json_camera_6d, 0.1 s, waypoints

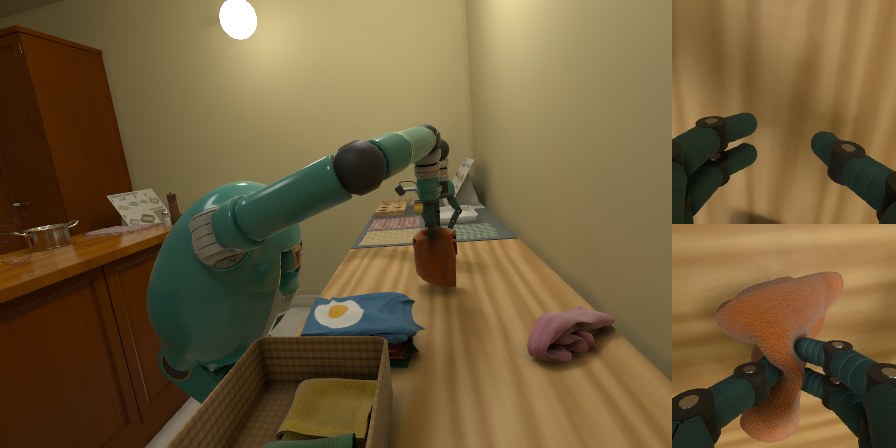R 249 19 935, 17 93 33, 28 -37 89, 5, tips 0 -8 145, 12 15 146, -12 14 147. L 334 4 1146, 12 98 18, 97 -7 -25, 36, tips 0 27 145, 12 -26 147, -12 -26 147. Base. Camera 1156, -12 -98 -18
{"right": {"position": [0.249, 0.019, 0.935], "rotation": [-0.946, 0.059, 0.318, 0.275, -0.367, 0.889], "gripper": 0.005, "thumb": [0.000, -0.008, 0.145], "index": [0.012, 0.015, 0.146], "middle": [-0.012, 0.014, 0.147]}, "left": {"position": [0.334, 0.004, 1.146], "rotation": [0.232, -0.204, 0.951, 0.966, -0.068, -0.250], "gripper": 0.036, "thumb": [0.000, 0.027, 0.145], "index": [0.012, -0.026, 0.147], "middle": [-0.012, -0.026, 0.147]}, "base": [0.000, 0.000, 0.000]}

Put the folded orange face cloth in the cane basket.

{"right": {"position": [0.247, 0.003, 0.905], "rotation": [-0.906, 0.034, 0.421, 0.379, -0.372, 0.847], "gripper": 0.000, "thumb": [0.000, 0.007, 0.138], "index": [0.012, 0.002, 0.142], "middle": [-0.012, 0.002, 0.142]}, "left": {"position": [0.335, 0.004, 1.145], "rotation": [0.232, -0.204, 0.951, 0.966, -0.068, -0.250], "gripper": 0.036, "thumb": [0.000, 0.027, 0.145], "index": [0.012, -0.026, 0.147], "middle": [-0.012, -0.028, 0.147]}, "base": [0.000, 0.000, 0.001]}
